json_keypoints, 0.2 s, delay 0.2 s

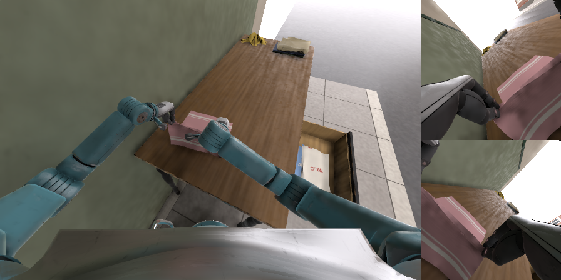R 481 -41 921, 15 -5 -99, 93 -33 16, 0, tips 15 37 124, 21 49 125, 4 49 125. L 569 176 921, 15 -5 -99, -93 33 -16, 0, tips 15 -37 125, 21 -48 125, 5 -48 124. Base. Head 0 55. Camera 124 0 1400, 57 0 -82, 0 -100 0
{"right": {"points": [462.9, -35.1, 1039.4, 471.8, -38.1, 919.4, 490.4, -44.8, 922.6], "thumb": [15.2, 37.3, 124.1], "index": [21.3, 48.8, 125.2], "middle": [4.0, 49.0, 124.9]}, "left": {"points": [550.6, 182.1, 1039.4, 559.9, 179.3, 919.4, 578.5, 172.6, 922.6], "thumb": [14.6, -36.6, 124.6], "index": [21.3, -48.2, 125.0], "middle": [4.9, -47.8, 124.4]}, "base": [0.0, 0.0, 0.000], "head": [-0.001, 0.960]}

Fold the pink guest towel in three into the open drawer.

{"right": {"points": [469.6, -52.0, 1080.2, 484.5, -57.3, 960.8, 503.2, -62.8, 965.1], "thumb": [20.5, 75.0, 104.1], "index": [17.7, 22.6, 110.1], "middle": [5.2, 36.9, 117.7]}, "left": {"points": [536.9, 172.3, 1079.1, 552.1, 168.0, 959.7, 570.8, 162.4, 964.0], "thumb": [20.1, -76.1, 103.1], "index": [17.6, -23.2, 110.0], "middle": [5.0, -36.8, 117.4]}}
